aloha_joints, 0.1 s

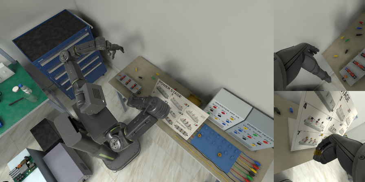R joints 129 11 -131 137 80 -75 158, 373 -98 102, 0 0 -100, 77 -64 0, 17, tips 13 23 104, 18 52 105, 3 53 105, -10 47 102, -23 49 92. L joints 147 78 -117 119 90 -81 40, 448 332 312, 0 0 -100, -100 0 0, 81, tips 13 10 103, 18 -89 104, 3 -90 105, -11 -90 102, -24 -88 86. Torso joints 674. Base. Camera 98 -424 1211, 25 40 -88, 77 -63 -7
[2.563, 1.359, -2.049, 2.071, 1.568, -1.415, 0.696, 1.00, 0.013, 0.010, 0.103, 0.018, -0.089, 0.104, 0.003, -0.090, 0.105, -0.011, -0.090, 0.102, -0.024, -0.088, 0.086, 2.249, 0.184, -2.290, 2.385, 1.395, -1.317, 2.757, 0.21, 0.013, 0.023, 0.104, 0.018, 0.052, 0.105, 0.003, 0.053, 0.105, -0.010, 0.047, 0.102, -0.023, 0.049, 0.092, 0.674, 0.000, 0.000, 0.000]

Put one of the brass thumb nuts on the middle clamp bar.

[2.563, 1.357, -2.049, 2.072, 1.568, -1.414, 0.698, 1.00, 0.013, 0.010, 0.103, 0.018, -0.089, 0.104, 0.003, -0.090, 0.105, -0.011, -0.090, 0.102, -0.024, -0.088, 0.086, 2.249, 0.186, -2.291, 2.386, 1.394, -1.316, 2.757, 0.02, 0.014, 0.042, 0.098, 0.017, 0.042, 0.102, 0.004, 0.045, 0.102, -0.010, 0.047, 0.102, -0.023, 0.049, 0.092, 0.674, -0.003, 0.058, -0.014]
